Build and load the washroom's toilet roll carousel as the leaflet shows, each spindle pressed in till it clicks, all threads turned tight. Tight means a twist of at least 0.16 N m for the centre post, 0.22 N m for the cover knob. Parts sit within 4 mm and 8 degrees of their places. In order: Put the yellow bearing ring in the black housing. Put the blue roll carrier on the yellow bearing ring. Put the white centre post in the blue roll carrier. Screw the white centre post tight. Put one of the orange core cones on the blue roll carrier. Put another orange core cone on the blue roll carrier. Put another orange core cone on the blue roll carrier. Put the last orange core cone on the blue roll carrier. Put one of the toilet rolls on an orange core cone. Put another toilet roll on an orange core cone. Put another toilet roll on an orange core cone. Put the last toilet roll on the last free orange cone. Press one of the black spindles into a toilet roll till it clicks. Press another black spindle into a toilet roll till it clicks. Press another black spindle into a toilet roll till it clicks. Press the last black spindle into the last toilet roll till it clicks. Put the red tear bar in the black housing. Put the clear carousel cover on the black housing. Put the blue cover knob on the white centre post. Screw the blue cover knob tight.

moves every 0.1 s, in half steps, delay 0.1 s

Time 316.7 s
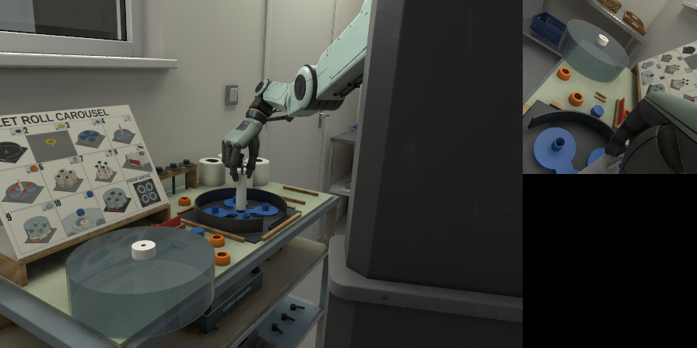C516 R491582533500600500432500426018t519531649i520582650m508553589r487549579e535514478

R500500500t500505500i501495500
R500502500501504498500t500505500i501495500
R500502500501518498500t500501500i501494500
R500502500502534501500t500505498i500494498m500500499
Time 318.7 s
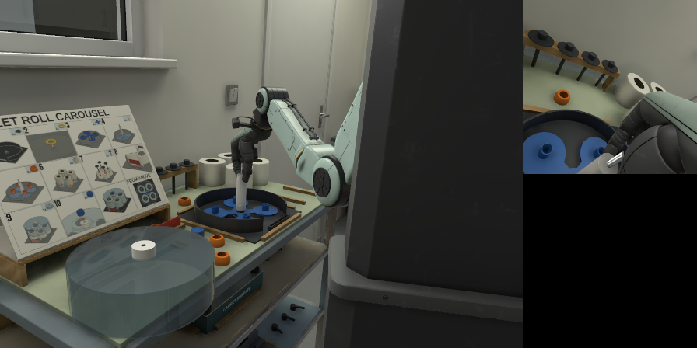C516 R491583533499600500467500594012t519535648i521578650m508554575r487551567e542555434

R498500499501568498500
R498500499501570498500
R498500499499572497500
R498500499499572497500
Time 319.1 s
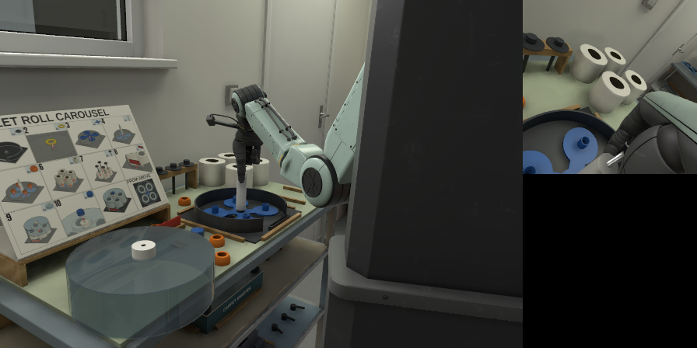C516 R491583533499600500520500598012t519535648i521578650m508554575r487551567e535553434

R499500502499574497500
R499498502498578499500
R500498500498580499500
R497500501499578497500
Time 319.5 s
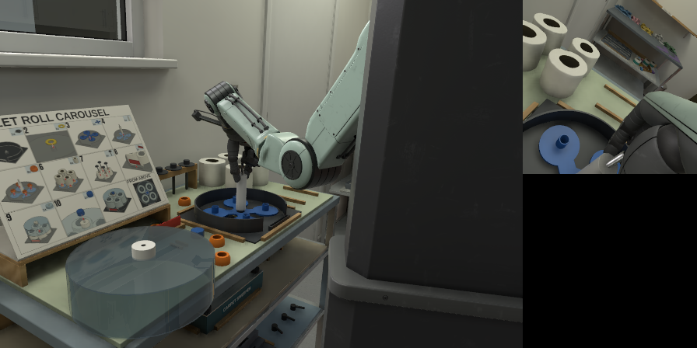C516 R491583533499600500571500570012t519535648i521578650m508554575r487551567e525545442

R499498502499574497500
R500498500498548499500
R500498500498518499500
hold
